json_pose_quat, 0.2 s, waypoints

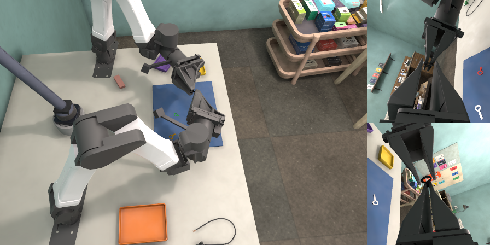R 413 21 152, 22 97 4, 22 -9 97, 4. L 393 31 156, 60 -80 -2, -21 -14 -97, 19. Camera 389 -497 821, -1 53 -85, 100 3 0
{"right": {"position": [0.413, 0.021, 0.152], "rotation": [0.005, -0.157, -0.675, -0.721], "gripper": 0.004}, "left": {"position": [0.393, 0.031, 0.156], "rotation": [0.139, -0.309, 0.643, -0.687], "gripper": 0.019}}

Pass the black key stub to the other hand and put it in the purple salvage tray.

{"right": {"rotation": [0.003, -0.158, -0.676, -0.720], "gripper": 0.003}, "left": {"position": [0.392, 0.031, 0.156], "rotation": [0.141, -0.312, 0.642, -0.686], "gripper": 0.015}}
